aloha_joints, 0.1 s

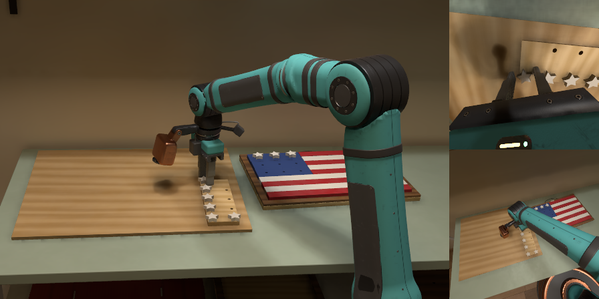R joints -44 12 103 0 65 -82, 553 473 35, 0 -1 -100, -81 -59 0, 38. Camera -910 201 823, 89 14 -43, 17 -98 5
[-0.767, 0.204, 1.805, -0.006, 1.133, -1.428, 0.35]

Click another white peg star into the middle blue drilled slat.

[-0.767, 0.201, 1.807, -0.007, 1.126, -1.427, 0.26]
